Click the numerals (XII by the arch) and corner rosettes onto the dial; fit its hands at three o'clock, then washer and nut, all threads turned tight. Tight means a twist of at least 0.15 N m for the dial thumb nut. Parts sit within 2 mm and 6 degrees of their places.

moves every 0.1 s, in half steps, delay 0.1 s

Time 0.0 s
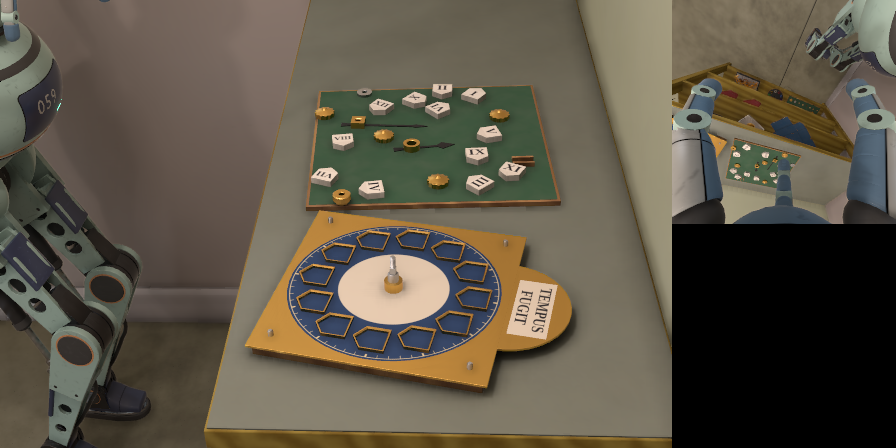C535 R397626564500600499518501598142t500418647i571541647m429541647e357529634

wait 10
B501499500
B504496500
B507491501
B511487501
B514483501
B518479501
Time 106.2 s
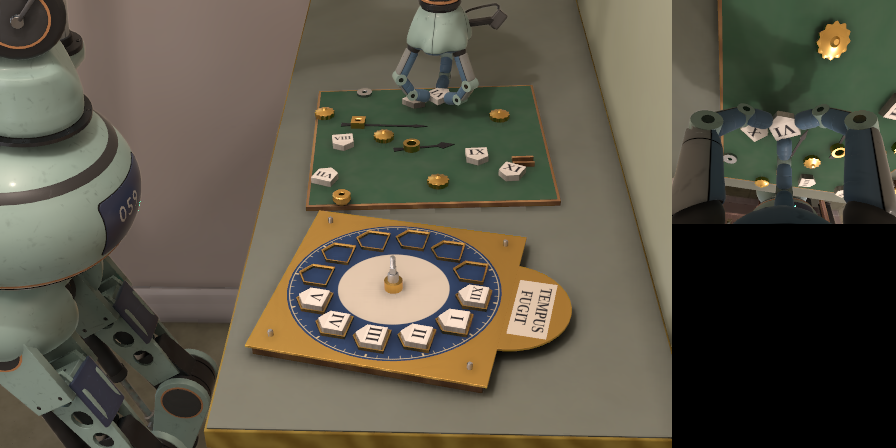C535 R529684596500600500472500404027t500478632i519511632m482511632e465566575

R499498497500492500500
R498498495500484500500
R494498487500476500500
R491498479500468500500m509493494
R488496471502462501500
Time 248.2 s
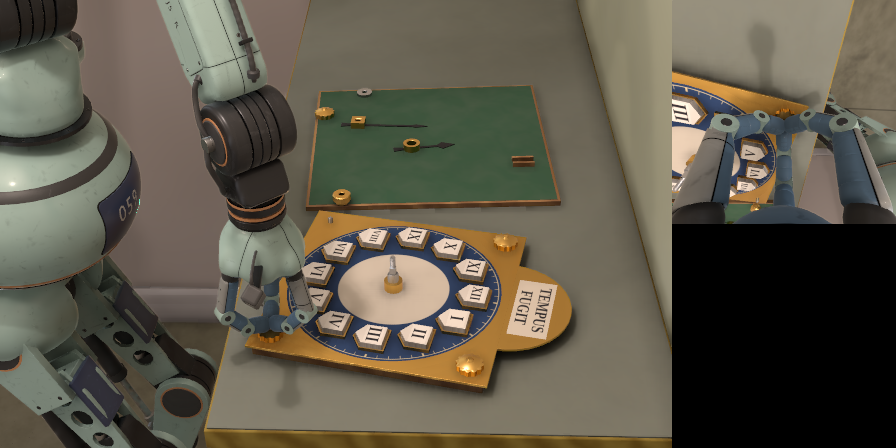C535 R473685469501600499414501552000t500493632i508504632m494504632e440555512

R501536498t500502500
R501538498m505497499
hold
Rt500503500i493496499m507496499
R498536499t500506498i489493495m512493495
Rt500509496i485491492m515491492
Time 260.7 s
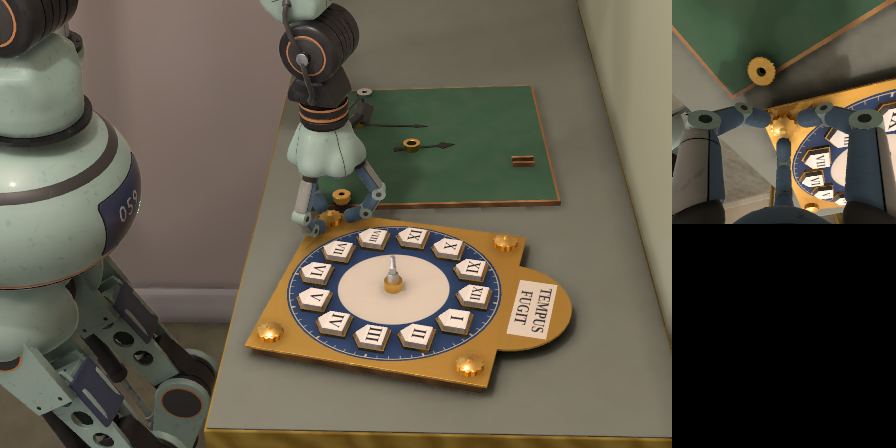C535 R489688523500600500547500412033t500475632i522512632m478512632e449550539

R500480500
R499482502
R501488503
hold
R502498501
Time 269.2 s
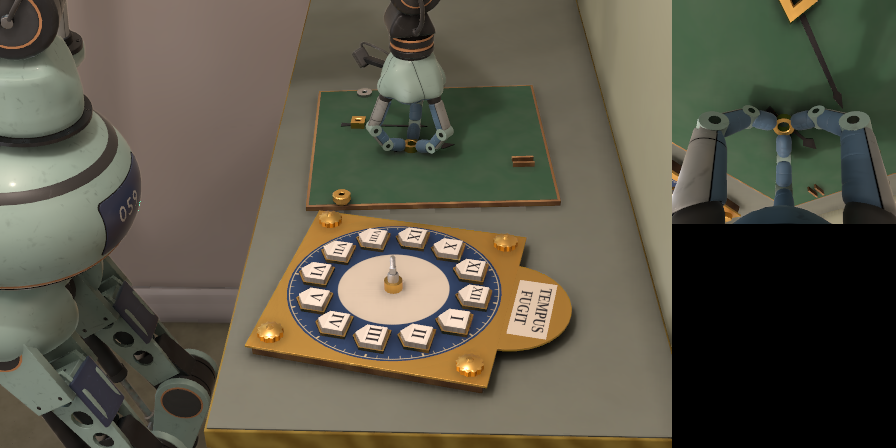C535 R517689570500600500594500534020t500482633i515508633m485509633e463560563

Rt500508495i489494493m510495493
R500498500t500505497i493496496m507497496
R500494500i493496495m507496496
R500488500t500506496i492495494m508496495
R500482500i491495494m508495495
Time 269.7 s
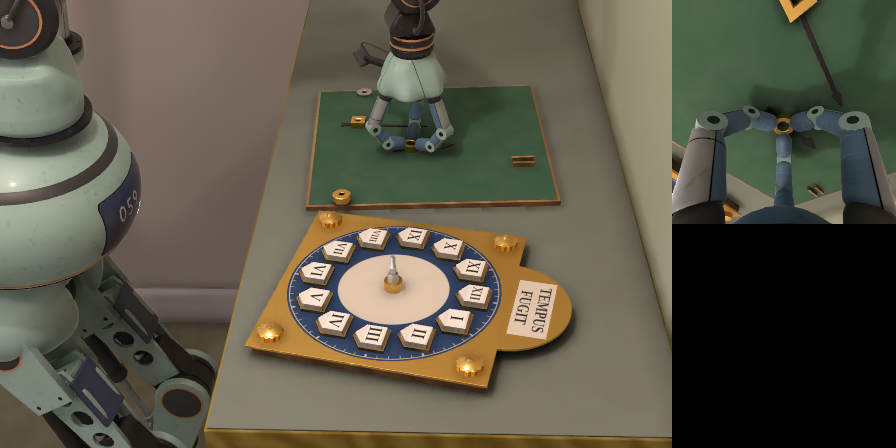C535 R517688570500600500594500534017t500483632i514508632m486508632e462559562

R500482500
R500484500
R500486500
R500490500
hold
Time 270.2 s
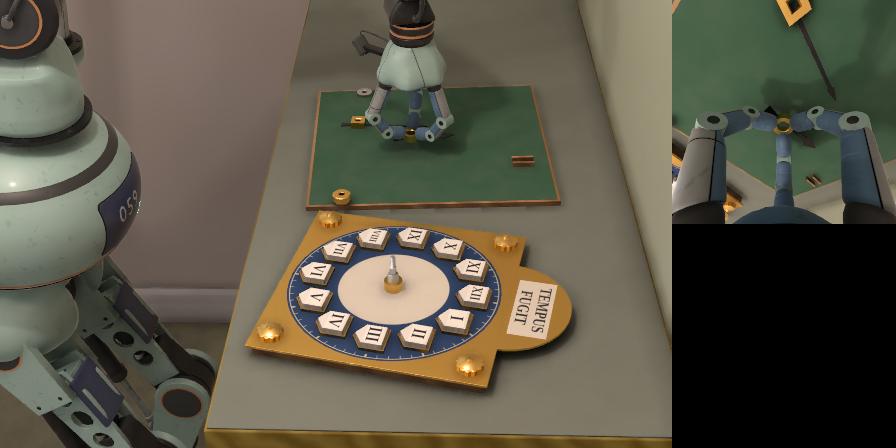C535 R517684570500600500594500534017t500483632i514508632m486508632e460557562

R500498500
hold
hold
R501498498500506500500
R500496494500514500500
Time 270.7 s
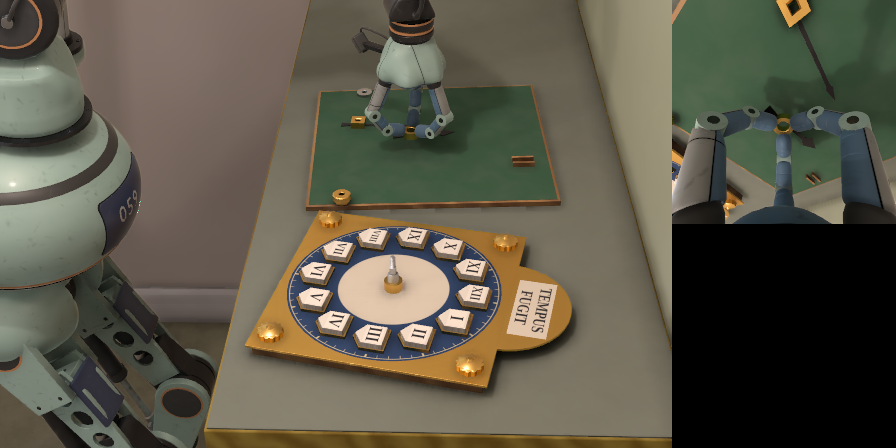C535 R517683570499600500595500532017t500483632i514508632m486508632e460557562

R499494487498524499500
R497492480498534499500
R497488471500538500500
R495486464500540500500
R494486457500538500500
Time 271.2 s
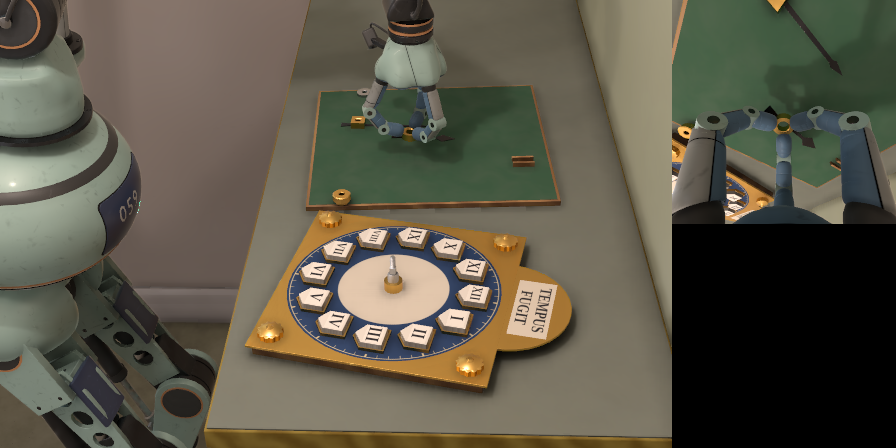C535 R517681565500600500600500506017t500483632i514508632m486508632e458556560

R494486450500538500500
R493484441500540500500
R492484434500540500500
R490484427497538501500
R491484421497538501500
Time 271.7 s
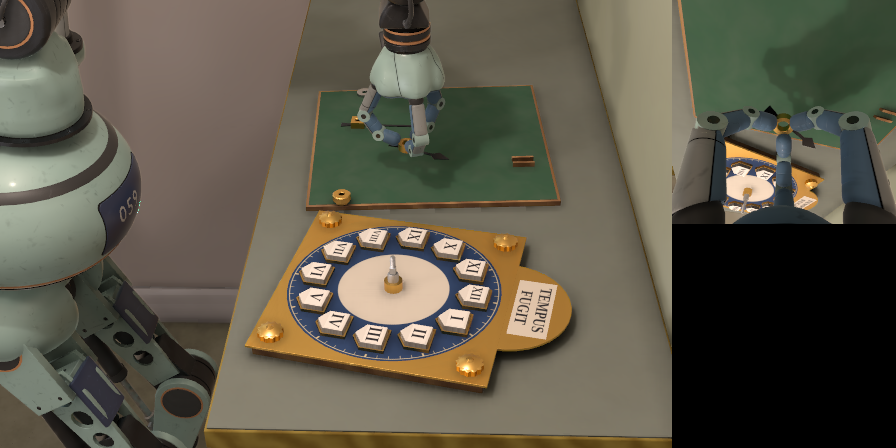C535 R514676547500600500594500466017t500483632i514508632m486508632e454552552

R492484417500538500500
R491486415500538500500i491494493m509494494
R489486414498538499500
R489486414498540499500
R491488415500540500500
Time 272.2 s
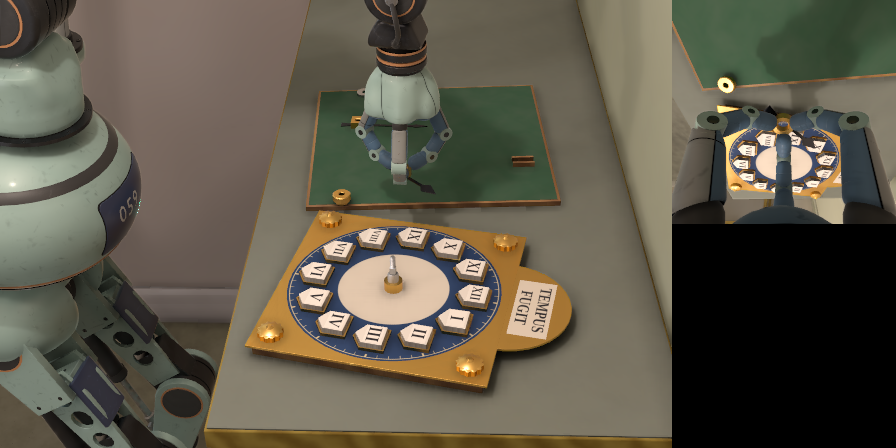C535 R512672524500600500576500434017t500482632i514508632m486508632e451551542

R491492415499538502500
R490494418499538502500
R491494425498538499500
R492496434498538499500
R493500441497538501500
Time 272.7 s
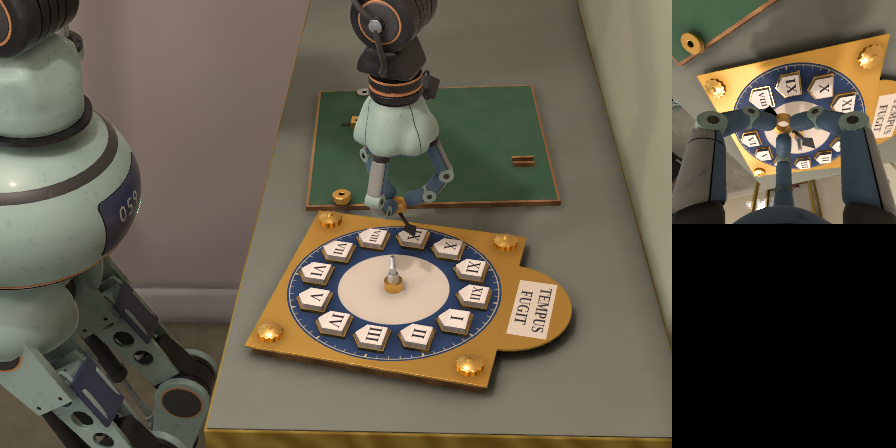C535 R509670502500600500547500412017t500482632i514508632m486508632e450553533

R495502448499538502500
R495504453500538500500
R496504462498538499500
R497506471498538499500
R496506477498534499500
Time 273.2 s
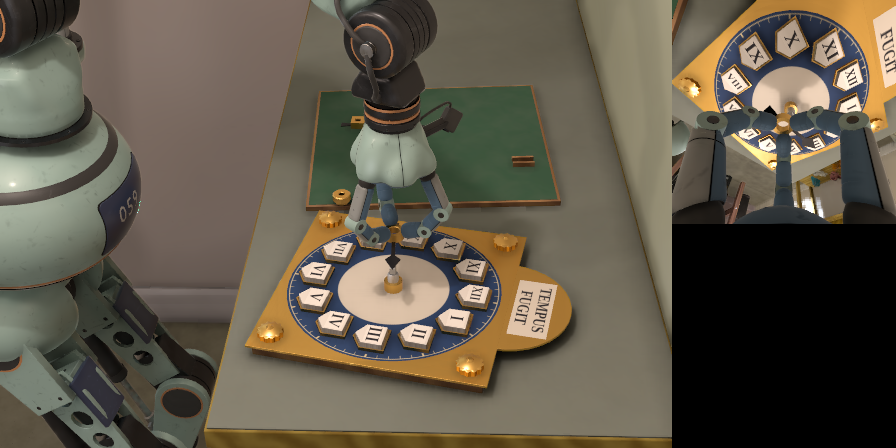C535 R508671490500600500512500401017t500482632i514508632m486508632e451555527

R498506484500528500500
R499506491500518500500
R500506496500508500500
hold
R500504500
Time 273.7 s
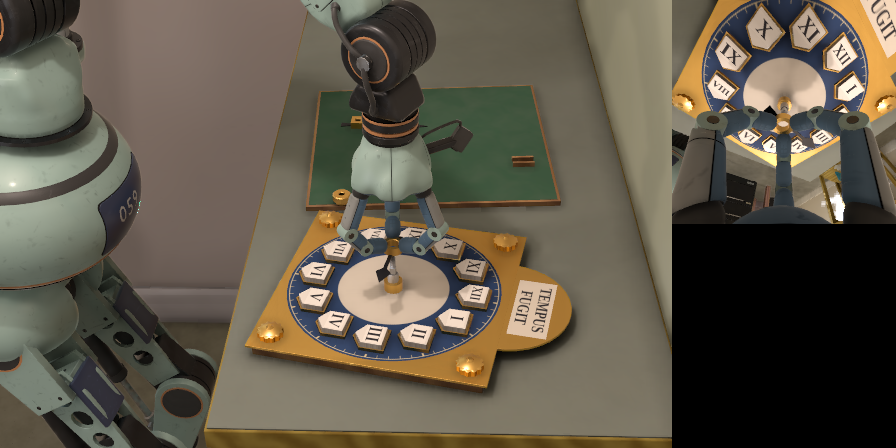C535 R508673488500600500497500400017t500482632i514508632m486508632e451556525

hold
hold
R500500500500502500500
hold
hold
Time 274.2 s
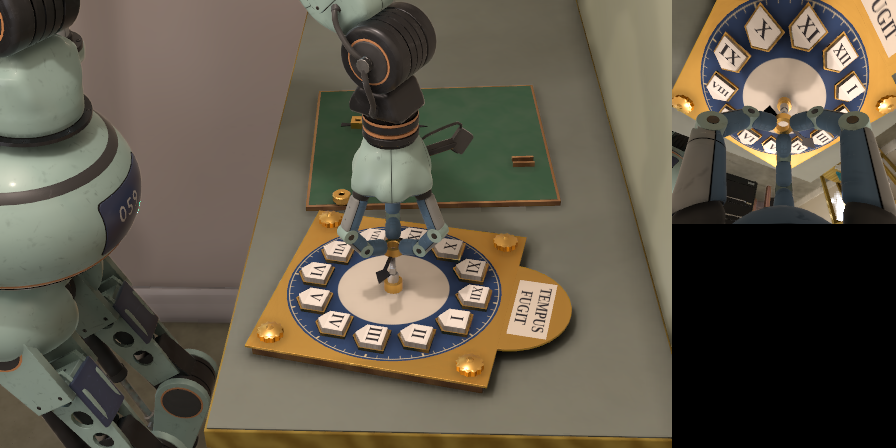C535 R508673488500600500497500400017t500482632i514508632m486508632e451557525

R500506500
R498512499t500507496i492493494m508494494
R498516499
R499518497
R501518498
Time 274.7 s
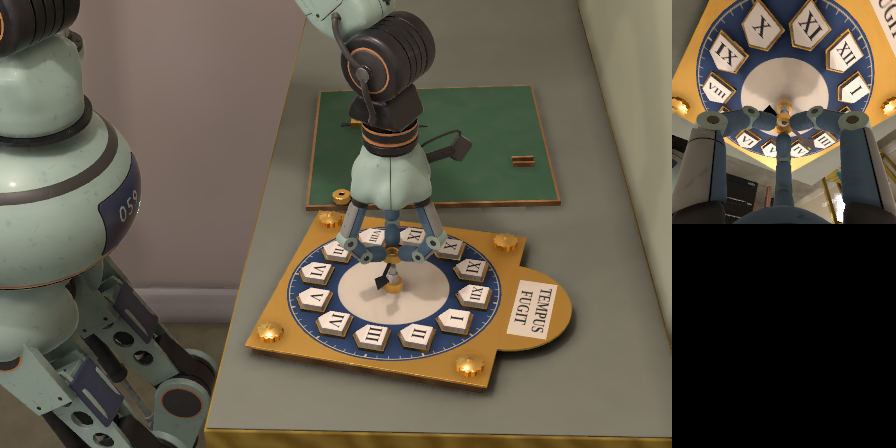C535 R507677488500600500497500400017t500482632i515507632m486508632e453558524

R501518498
R500516500
R500512500
R500514500
R500516500i491496494
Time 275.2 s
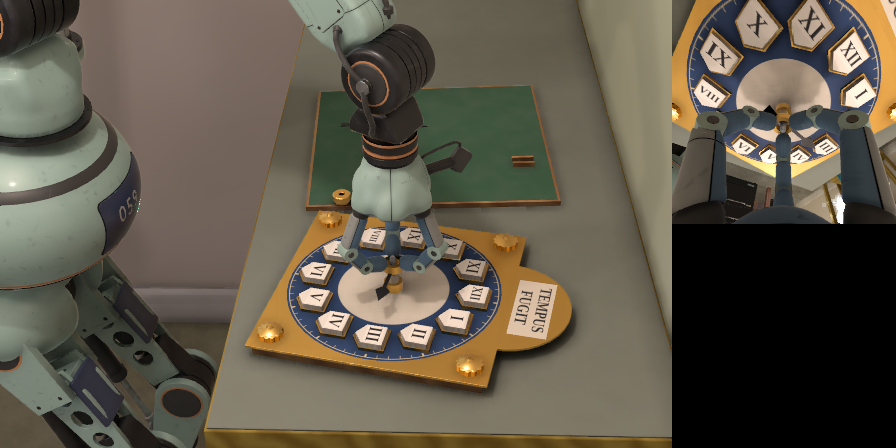C535 R508679487500600500497500400018t500482632i515506631m485507631e454560523

R499518502
R497520501
R498520499
R500520500
R500520500
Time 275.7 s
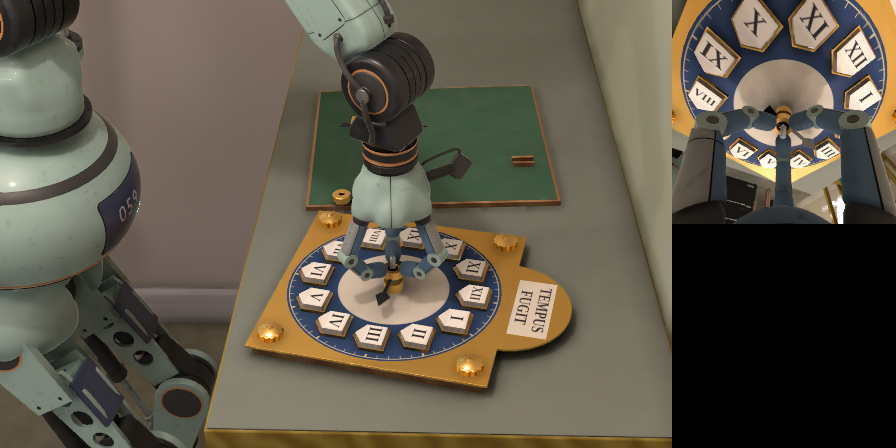C535 R508682488500600500497500400018t500482632i515506631m485508631e455561523

R498520499
R500518500
hold
R500508500
R498504499
Ri491497495m508494496
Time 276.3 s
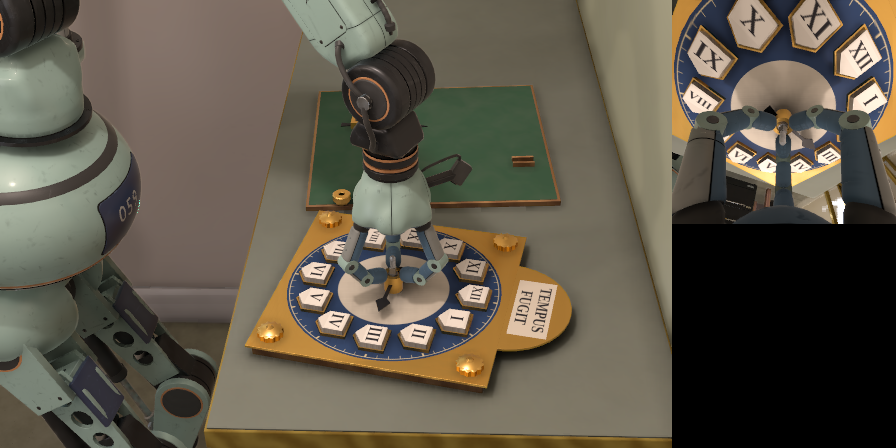C535 R508683488500600500497500400018t500482632i515506631m485508631e455562523

hold
R500502500
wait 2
Rt500504498i495498498m504497498
R498500499t500500499i499500500m501500500
Rt500498500i502501500m498501500
Rt500495500i504502500m496502500
hold
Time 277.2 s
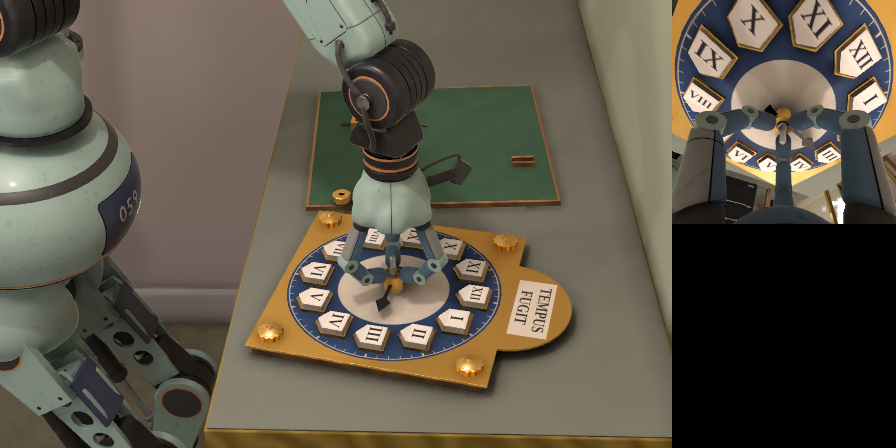C535 R507683487500600500497500400020t500481632i516507631m485508631e455562523

Ri503503500m497502500
Ri502503501m498502501
hold
hold
R500494500t500500501
R502488501
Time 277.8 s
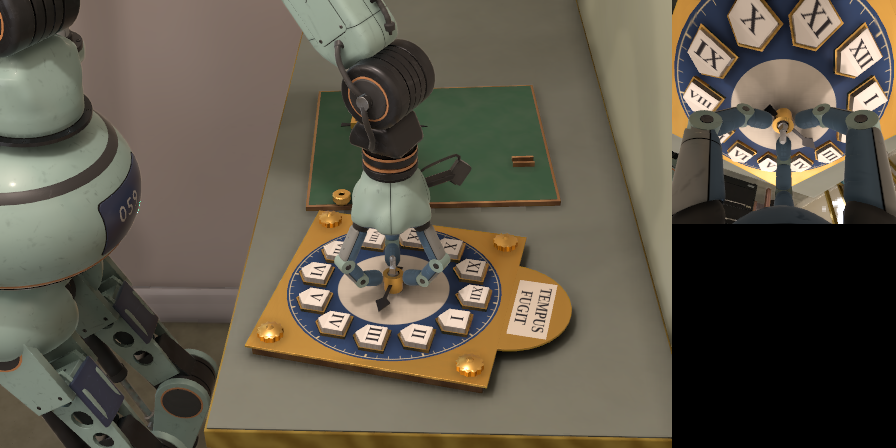C535 R507683487500600500497500400029t500477632i520511632m481511632e455561523

R499488502
R499490502
hold
Ri500501500
Rt500506499i496498500m504498500
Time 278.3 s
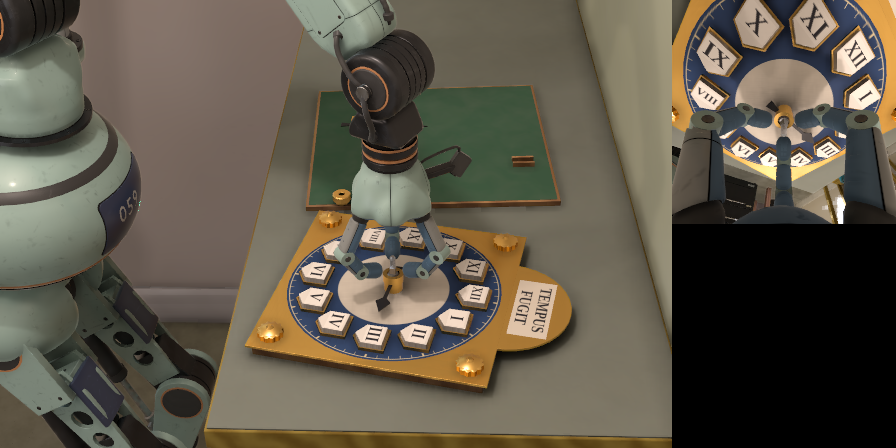C535 R507681488500600500497500400029t500477633i520511632m481511632e454560523

hold
Rt500505500i496498500m504498500
Rt500503500i496498500m504498500
Rt500499500i499499500m501499500
Rt500502498i495497497m505497497
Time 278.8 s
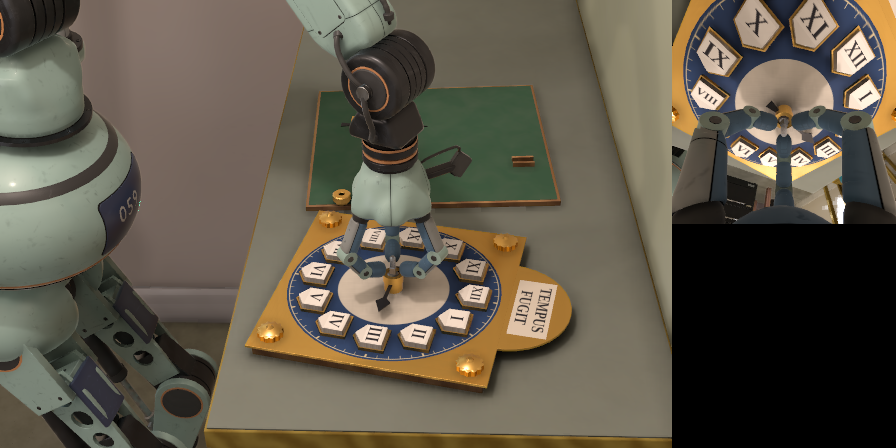C535 R507681488500600500497500400017t500484632i514508632m486508632e454560523

Rt500501499i498499499m502499499
Rt500504498i495497497m505497497
Rt500501502i501501502m499501502
Rt500501500i498499500m502499500
Rt500498501i502501502m498501502
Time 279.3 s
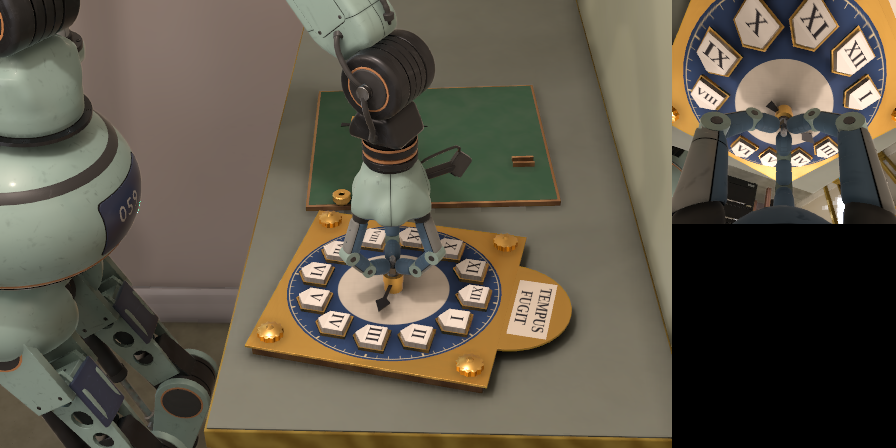C535 R507681488500600500497500400011t500486632i511507631m489506631e454560523

R500504500t500499501
R500506500
R500510500
R500512500
R500514500
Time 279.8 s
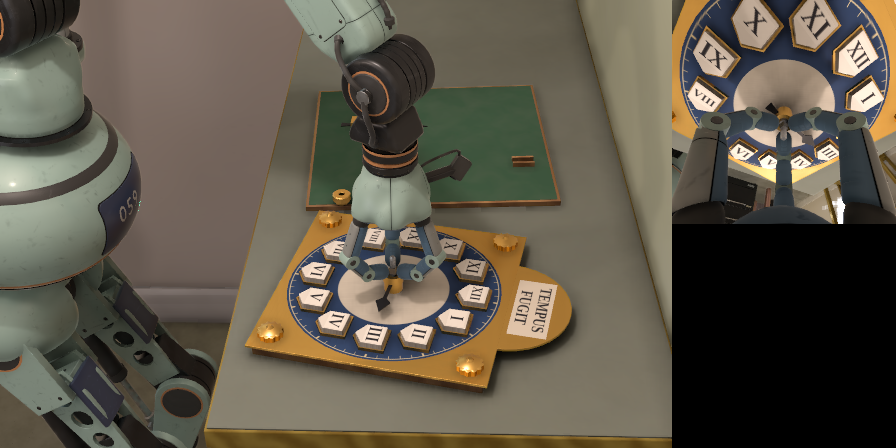C535 R507682488500600500497500400013t500485633i512507632m488507632e455561523

R500516500
R499522502m499501501
R500526500i501501502m499501502
R500528500t500500501i500500501m500500501
R500530500t500502500i497498499m504498499
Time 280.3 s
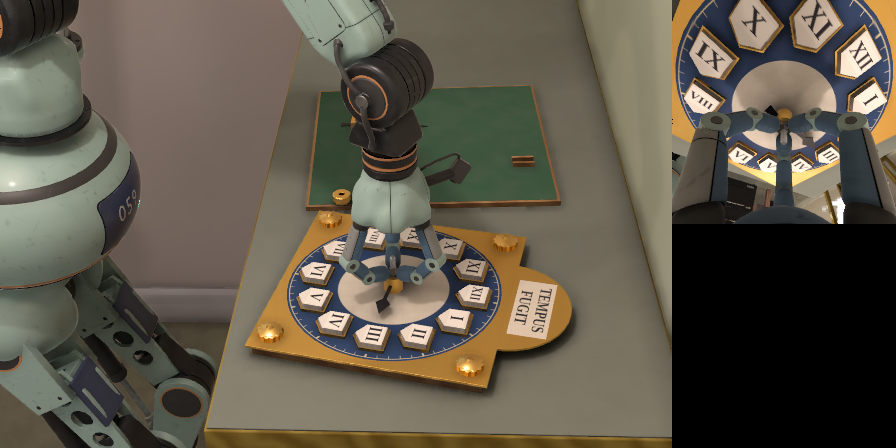C535 R508683488501600500497500400012t500486630i512507630m488507630e455562523

Rt500505499i493496497m507496497
Rt500506499i492495497m509495497
Rt500503501i495497499m506497499
Rt500500503i498499502m502499502
R500524500t500499503i500500502m501500502
R500514500t500500501i500500501m501500501
R500500500t500499500i501500500m500501500
